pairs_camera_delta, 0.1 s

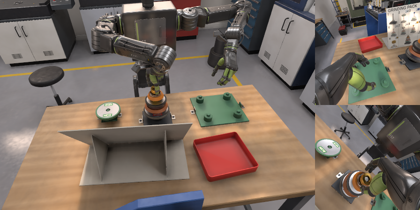R -16 -76 890, 5 75 66, -34 -61 71, 51, tips 14 13 124, 24 79 125, 6 80 125, -10 42 60, -21 40 54. L 292 -131 990, -43 74 52, -21 -64 74, 62, tips 15 -8 125, 24 -85 125, 6 -85 125, -10 -40 66, -21 -39 60. Base. Camera 723, -4 -75 -66

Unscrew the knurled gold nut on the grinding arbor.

R: position x=+0 y=+0 z=+0 rotation rx=+0.1 ry=+1.5 rz=+1.4 grip=+1 thumb thumb_x=+1 thumb_y=+0 thumb_z=+0 index index_x=+0 index_y=+1 index_z=+0 middle middle_x=+0 middle_y=+0 middle_z=+0 ring ring_x=-1 ring_y=+1 ring_z=+3 little little_x=+0 little_y=+0 little_z=+2 | L: position x=+0 y=+0 z=+0 thumb thumb_x=+0 thumb_y=+1 thumb_z=+0 index index_x=+0 index_y=+1 index_z=+0 middle middle_x=+0 middle_y=+0 middle_z=+0 ring ring_x=+0 ring_y=+0 ring_z=+1 little little_x=+0 little_y=+0 little_z=+0 | base forward=+0 left=+0 turn_left=+0.0
